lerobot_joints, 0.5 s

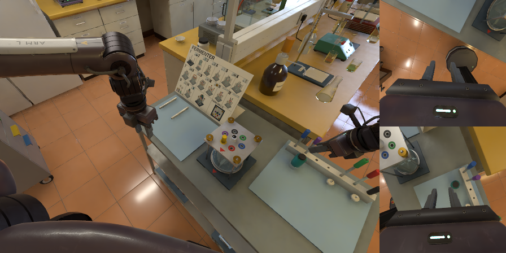R joints 109 64 -123 97 -47 10 83, 560 -298 240, 31 29 -91, 68 -73 0, 29. L joints 120 59 -125 115 -76 10 -48, 430 278 272, 0 0 -100, -19 -98 0, 37. Torso joints 824. Base. Camera 129 22 749, 60 19 -78, 29 -96 0
{"right_j1.pos": 108.6, "right_j2.pos": 63.7, "right_j3.pos": -123.4, "right_j4.pos": 97.0, "right_j5.pos": -47.4, "right_j6.pos": 10.0, "right_j7.pos": 82.6, "right_grip.pos": 26, "left_j1.pos": 120.1, "left_j2.pos": 58.8, "left_j3.pos": -124.7, "left_j4.pos": 115.2, "left_j5.pos": -75.7, "left_j6.pos": 10.0, "left_j7.pos": -47.7, "left_grip.pos": 34, "t1.pos": 824.1, "forward.pos": 0.0, "left.pos": 0.0, "turn_left.pos": 0.0}

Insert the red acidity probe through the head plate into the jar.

{"right_j1.pos": 105.6, "right_j2.pos": 71.3, "right_j3.pos": -121.5, "right_j4.pos": 82.2, "right_j5.pos": -49.2, "right_j6.pos": 13.0, "right_j7.pos": 78.4, "right_grip.pos": 29, "left_j1.pos": 120.1, "left_j2.pos": 58.7, "left_j3.pos": -124.7, "left_j4.pos": 115.1, "left_j5.pos": -75.7, "left_j6.pos": 10.0, "left_j7.pos": -47.7, "left_grip.pos": 34, "t1.pos": 824.1, "forward.pos": 0.1, "left.pos": 0.2, "turn_left.pos": 0.0}
